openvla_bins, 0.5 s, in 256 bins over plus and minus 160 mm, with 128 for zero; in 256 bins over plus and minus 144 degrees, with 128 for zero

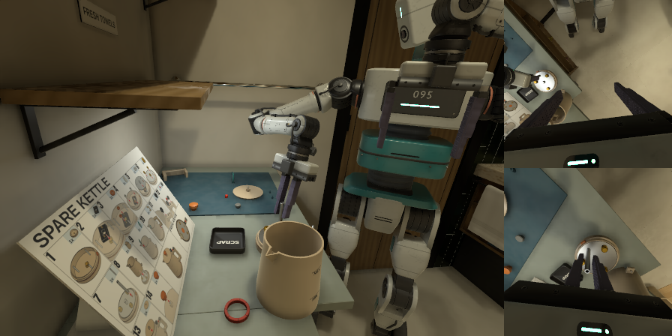R 90 132 731, -23 95 18, 65 29 -70, 22. L 353 -45 520, -5 94 35, 91 18 -36, 128. Base. Camera 1261, 5 -94 -35

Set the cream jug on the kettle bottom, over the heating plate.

129 107 120 128 129 128 44 128 128 128 128 128 128 255 128 128 128
